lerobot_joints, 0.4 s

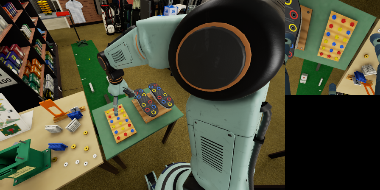R joints -23 13 102 -3 58 -66, 421 173 310, 0 0 -100, 0 100 0, 142, tips 0 -82 147, 71 41 147, -71 41 147. Torso joints 285. Base. Camera 45 184 773, 62 -22 -76, -34 -94 0
{"j1.pos": -22.6, "j2.pos": 13.0, "j3.pos": 101.9, "j4.pos": -3.3, "j5.pos": 58.3, "j6.pos": -65.8, "grip.pos": 100, "thumb_x.pos": 0.0, "thumb_y.pos": -81.8, "thumb_z.pos": 146.7, "index_x.pos": 70.7, "index_y.pos": 40.8, "index_z.pos": 146.7, "middle_x.pos": -70.7, "middle_y.pos": 40.7, "middle_z.pos": 146.7, "t1.pos": 284.8, "forward.pos": 0.0, "left.pos": 0.0, "turn_left.pos": 0.0}

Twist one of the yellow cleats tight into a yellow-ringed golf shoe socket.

{"j1.pos": -23.5, "j2.pos": 18.5, "j3.pos": 94.5, "j4.pos": -3.1, "j5.pos": 60.6, "j6.pos": -62.5, "grip.pos": 83, "thumb_x.pos": 0.0, "thumb_y.pos": -67.1, "thumb_z.pos": 146.0, "index_x.pos": 56.4, "index_y.pos": 32.7, "index_z.pos": 146.2, "middle_x.pos": -56.4, "middle_y.pos": 32.6, "middle_z.pos": 146.2, "t1.pos": 284.8, "forward.pos": 0.0, "left.pos": 0.0, "turn_left.pos": 0.0}
